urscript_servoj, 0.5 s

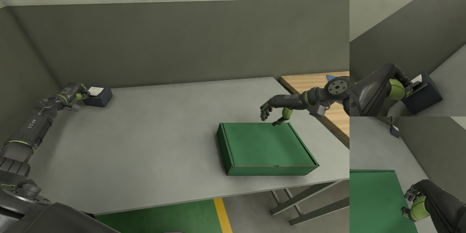R joints 76 35 -70 64 99 -65 -41, 612 -170 154, 1 2 -100, 46 89 2, 24, tips 15 27 124, 21 67 125, 4 66 125, -13 68 122, -28 69 109. L joints 10 57 7 56 -61 21 111, 535 683 102, 63 13 -76, -74 -16 -65, 0, tips 15 -40 124, 21 -51 126, 4 -52 124, -13 -47 122, -28 -49 110. Torso joints 426. Base. Head 21 46. Camera 99 31 597, 65 25 -72, 36 -93 0
servoj([1.3282, 0.6143, -1.2245, 1.1206, 1.7203, -1.1379, -0.7129]) # right
rq_move(190) # right
set_thumb([0.015, 0.027, 0.124]) # right
set_index([0.021, 0.067, 0.125]) # right
set_middle([0.004, 0.066, 0.125]) # right
set_ring([-0.013, 0.068, 0.122]) # right
set_little([-0.028, 0.069, 0.109]) # right
servoj([0.1739, 0.9931, 0.1208, 0.9756, -1.0589, 0.3639, 1.9405]) # left
rq_move(255) # left
set_thumb([0.015, -0.040, 0.124]) # left
set_index([0.021, -0.051, 0.126]) # left
set_middle([0.004, -0.052, 0.124]) # left
set_ring([-0.013, -0.047, 0.122]) # left
set_little([-0.028, -0.049, 0.110]) # left
set_torso([0.426])
set_base([0.000, 0.000, 0.0000])
set_head([0.3650, 0.7989])

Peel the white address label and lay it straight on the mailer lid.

servoj([1.3274, 0.6138, -1.2244, 1.1193, 1.7204, -1.1373, -0.7142]) # right
rq_move(191) # right
set_middle([0.004, 0.066, 0.124]) # right
servoj([0.2498, 1.0613, 0.0316, 0.9844, -1.1388, 0.3539, 2.0975]) # left
set_thumb([0.016, -0.051, 0.120]) # left
set_index([0.020, -0.042, 0.123]) # left
set_middle([0.004, -0.051, 0.124]) # left
set_ring([-0.012, -0.045, 0.121]) # left
